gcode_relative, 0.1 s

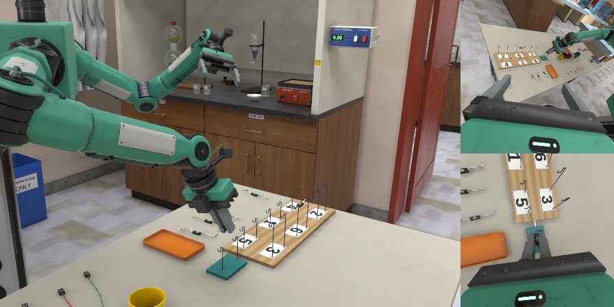R 487 -480 97, 42 5 -90, 64 -73 25, 9. L 600 53 361, -4 -87 -50, -96 -11 26, 110. Camera 253 -1374 560, 25 92 -30, 97 -25 1

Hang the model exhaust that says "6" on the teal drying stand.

T1 G91 G1 X-3.0 Y-3.1 Z-2.2 A0.0 B0.0 C0.0 S6.5
T2 G91 G1 X0.0 Y-0.1 Z0.0
